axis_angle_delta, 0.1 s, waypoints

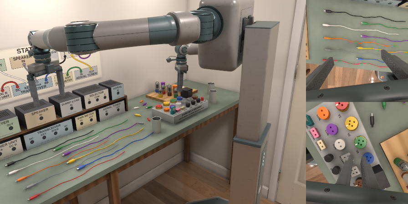R 419 -317 962, 2 8 -100, 65 -76 -5, 21. L 653 501 1143, 0 0 -100, 0 -100 0, 128. Base. Camera -340 1255 1577, 49 -79 -37, -86 -51 -3

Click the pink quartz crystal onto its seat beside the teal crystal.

right position: 1.4 -5.7 0.0; rotation: -0.09 0.06 -0.99 13.0
left position: 0.0 0.1 0.0; rotation: 0.63 -0.78 0.00 0.1
base: 0.0 0.0 0.0
